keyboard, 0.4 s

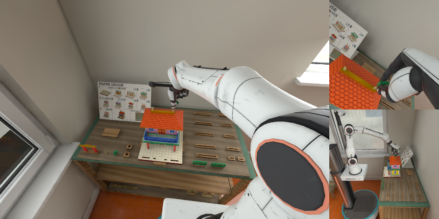R 51 519 575, 0 100 -1, 8 1 100, 0, tips 21 52 176, 23 80 178, 9 64 89, -14 61 80, -31 59 72. Base. Camera 1615, 0 70 72, 100 0 0

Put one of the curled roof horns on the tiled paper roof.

> a1 f2 s1 e1
